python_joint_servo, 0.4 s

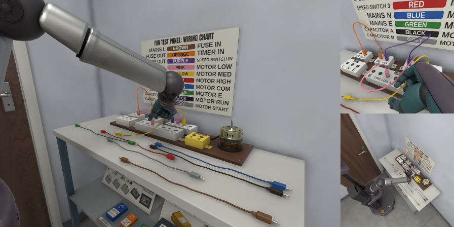R joints 41 34 18 82 49 60 -43, 600 -83 113, -8 66 -75, 99 11 -1, 12, tips 15 28 124, 15 66 126, 7 43 74, -10 40 66, -21 39 60. Torso joints 536. Base. Camera 107 -543 302, 77 59 -25, 60 -80 0
arm.servo_j([0.709, 0.586, 0.308, 1.436, 0.862, 1.046, -0.749])
arm.gripper.move(0.012)
arm.move_thumb(0.015, 0.028, 0.124)
arm.move_index(0.015, 0.066, 0.126)
arm.move_middle(0.007, 0.043, 0.074)
arm.move_ring(-0.010, 0.040, 0.066)
arm.move_little(-0.021, 0.039, 0.060)
torso.move(0.536)
base.move(0.000, 0.000, 0.000)

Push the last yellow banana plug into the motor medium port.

arm.servo_j([0.597, 0.508, 0.432, 1.698, 0.976, 0.841, -0.842])
arm.move_index(0.015, 0.066, 0.125)
arm.move_ring(-0.010, 0.041, 0.066)
